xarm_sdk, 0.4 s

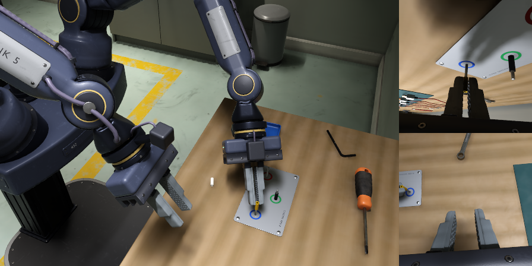R 530 -229 965, 57 0 -82, 0 -100 0, 24. L 622 -74 860, 35 -61 -71, 87 50 0, 6. Camera 700 -540 1453, -29 68 -67, 92 39 0
right.set_servo_cartesian([530.3, -229.4, 964.6, 179.9, -35.1, 0.1])
right.set_gripper_position(184)
left.set_servo_cartesian([622.0, -74.2, 860.3, -179.7, 44.9, 120.2])
left.set_gripper_position(45)

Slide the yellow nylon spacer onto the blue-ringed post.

right.set_servo_cartesian([530.3, -229.3, 964.7, 179.9, -35.1, 0.1])
left.set_servo_cartesian([621.6, -74.2, 849.5, -179.8, 45.0, 120.1])
left.set_gripper_position(0)
